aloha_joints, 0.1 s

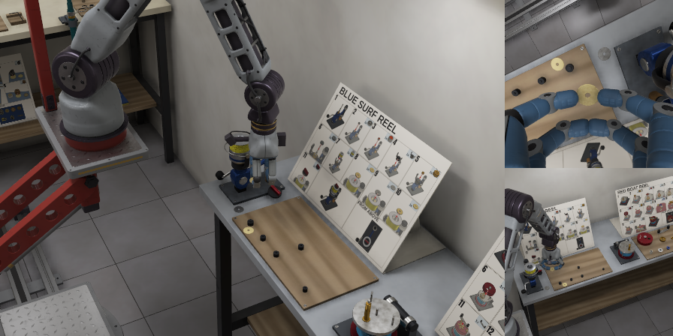R joints 48 32 121 -1 27 -115, 553 -346 106, -1 0 -100, 39 92 0, 19, tips 18 -18 131, 18 17 131, -18 5 130, -18 -6 130. Torso joints 481. Base. Camera -119 -1538 1105, 39 72 -58, 88 -47 1
[0.842, 0.551, 2.115, -0.012, 0.480, -2.001, 0.15, 0.018, -0.018, 0.131, 0.018, 0.017, 0.131, -0.018, 0.005, 0.130, -0.018, -0.006, 0.130, 0.481, 0.000, 0.000, 0.000]

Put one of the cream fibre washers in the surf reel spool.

[0.810, 0.439, 2.151, 0.004, 0.557, -1.609, 0.04, 0.018, -0.010, 0.128, 0.018, 0.006, 0.126, -0.018, -0.002, 0.125, -0.018, 0.001, 0.125, 0.481, 0.000, 0.000, 0.000]
